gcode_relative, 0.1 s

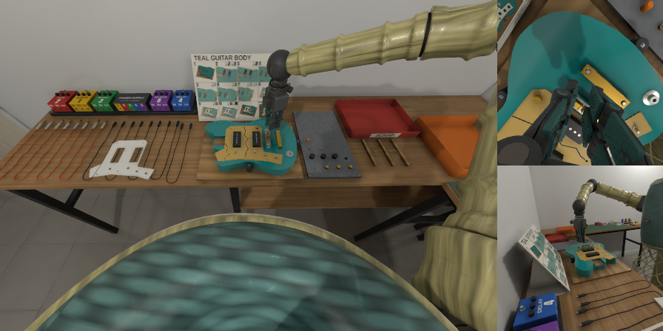R 701 -24 129, -1 -1 -100, -85 -53 1, 17. Base. Head 7 55. Camera 122 8 635, 57 7 -82, 12 -99 0

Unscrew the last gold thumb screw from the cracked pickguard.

G91 G1 X9.3 Y19.2 Z-4.2 A-0.1 B0.0 C-10.1 S16.9
